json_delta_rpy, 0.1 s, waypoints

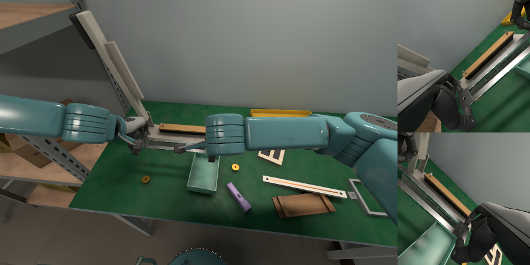R 436 -23 116, 0 0 -100, 100 -5 0, 22, tips 16 21 107, 17 71 108, 6 45 63. L 449 201 116, 0 0 -100, -100 5 0, 22, tips 16 -21 107, 17 -71 108, 6 -44 63. Base. Camera 157 3 512, 66 3 -75, 5 -100 0

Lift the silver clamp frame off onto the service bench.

{"right": {"position": {"x": -2.7, "y": 66.8, "z": -6.1}, "rotation": {"roll": -0.2, "pitch": 0.1, "yaw": 0.4}, "grip": 0.07, "thumb": {"thumb_x": 1.0, "thumb_y": 10.6, "thumb_z": -3.4}, "index": {"index_x": 2.1, "index_y": -10.1, "index_z": -3.8}, "middle": {"middle_x": 0.0, "middle_y": 0.2, "middle_z": -0.2}}, "left": {"position": {"x": -2.4, "y": 66.7, "z": -6.6}, "rotation": {"roll": -0.1, "pitch": 0.4, "yaw": 0.4}, "grip": 0.07, "thumb": {"thumb_x": 0.9, "thumb_y": -10.8, "thumb_z": -3.5}, "index": {"index_x": 2.2, "index_y": 9.8, "index_z": -3.4}, "middle": {"middle_x": 0.0, "middle_y": -0.1, "middle_z": 0.0}}, "base": {"forward": 0.3, "left": 0.3, "turn_left": 0.0}}
